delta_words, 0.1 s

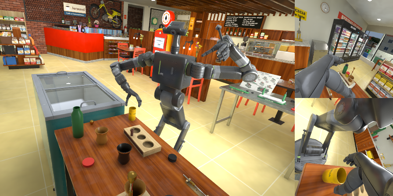R -59 584 1231, 2 96 -27, 100 0 8, 84, tips 15 -2 124, 21 97 125, 4 96 125, -12 97 122, -28 98 106. L 337 98 895, -79 48 -37, -30 22 93, 96, tips 15 12 123, 21 -106 124, 4 -106 125, -13 -107 122, -28 -104 102. Base. Camera 703, 4 38 92, 100 -10 0

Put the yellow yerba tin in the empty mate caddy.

R down 6 near 1t500500500i500499500m500500500r500500500l500500500 L right 0
